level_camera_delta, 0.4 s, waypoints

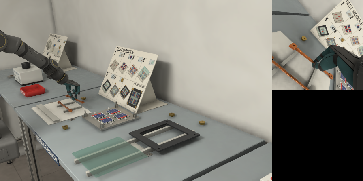R -362 510 1558, 0 100 -1, 84 0 54, 0, tips 12 32 104, 14 44 106, 5 37 56. Base. Camera 565, -2 30 95, 100 8 0

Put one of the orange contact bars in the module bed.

R624485408500500500500t501508497i501492497m500500500 B500500500
